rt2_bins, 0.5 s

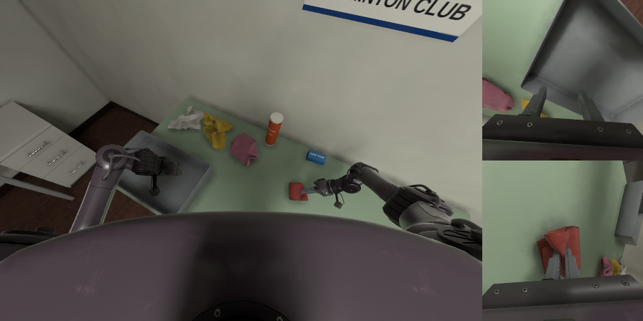R 362 -323 46, 3 74 -67, 4 67 74, 7. L 397 297 211, 26 0 -97, 0 100 0, 55. Base. Head 0 62. Camera 118 -1 854, 47 0 -88, 0 -100 0

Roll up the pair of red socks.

0 128 127 127 126 127 127 243 128 128 128 128 128 128 128 128 128 128 128 128
